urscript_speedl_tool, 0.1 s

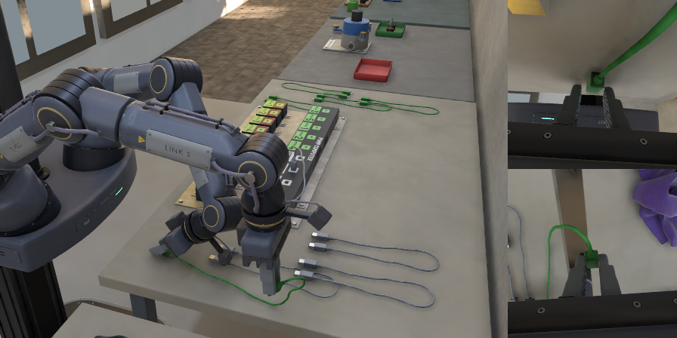R 27 586 636, 8 100 -3, -31 0 -95, 15. L -212 734 915, -69 64 35, -46 0 -89, 27. Base. Camera 754, 0 50 86, 100 0 0

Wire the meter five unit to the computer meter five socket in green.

speedl(in_tool([0.000, 0.000, 0.000, 0.00, 0.00, 0.00]), a=5) # right
rq_move(255) # right
speedl(in_tool([0.027, -0.008, -0.031, 0.20, 0.00, 0.17]), a=5) # left
rq_move(193) # left
set_base([0.000, 0.000, 0.00])
